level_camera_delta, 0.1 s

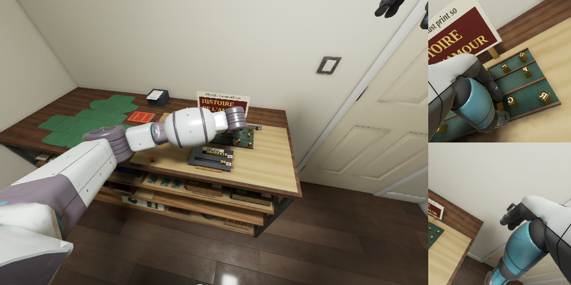R 395 43 406, 0 100 0, 20 0 98, 119, tips 21 -14 152, 30 130 154, 6 130 155. L 111 581 562, 2 100 0, -6 0 -100, 11, tips 22 -36 153, 23 -80 155, 9 -55 93. Base. Head 12 47. Camera 626, 0 74 68, 100 0 0

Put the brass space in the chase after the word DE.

R500500500 L500500501500500500498t500498500i500501500m500500500 B500500500
